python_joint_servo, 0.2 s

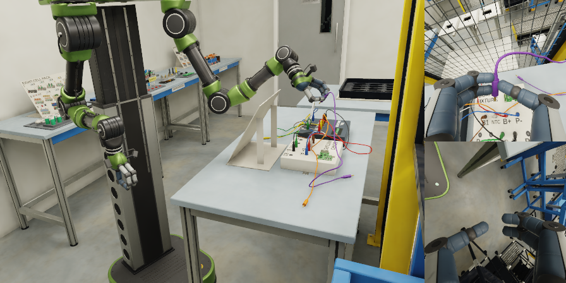R joints 0 -43 136 0 -99 -1, 258 -219 917, 55 1 -84, 84 1 55, 20, tips 0 -19 129, 12 18 130, -12 18 131. L joints 33 19 110 40 -96 59, 634 482 1153, 72 36 -60, 20 -93 -32, 5, tips 0 12 129, 12 -10 130, -12 -11 131. Torso joints 724. Base. Camera 1289 -712 1505, -70 62 -36, 68 73 -7
right.servo_j([0.004, -0.759, 2.366, 0.002, -1.725, -0.012])
right.gripper.move(0.020)
right.move_thumb(0.000, -0.019, 0.129)
right.move_index(0.012, 0.018, 0.130)
right.move_middle(-0.012, 0.018, 0.131)
left.servo_j([0.575, 0.336, 1.916, 0.697, -1.678, 1.033])
left.gripper.move(0.005)
left.move_thumb(0.000, 0.012, 0.129)
left.move_index(0.012, -0.010, 0.130)
left.move_middle(-0.012, -0.011, 0.131)
torso.move(0.724)
base.move(0.000, 0.000, 0.000)

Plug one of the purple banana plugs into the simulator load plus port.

right.servo_j([0.015, -0.758, 2.365, 0.001, -1.724, -0.022])
right.move_thumb(0.000, -0.019, 0.130)
right.move_index(0.012, 0.019, 0.131)
left.servo_j([0.572, 0.335, 1.920, 0.695, -1.678, 1.035])
left.gripper.move(0.000)
left.move_thumb(0.000, 0.008, 0.126)
left.move_index(0.012, -0.006, 0.128)
left.move_middle(-0.012, -0.007, 0.129)
base.move(-0.021, 0.050, 0.084)
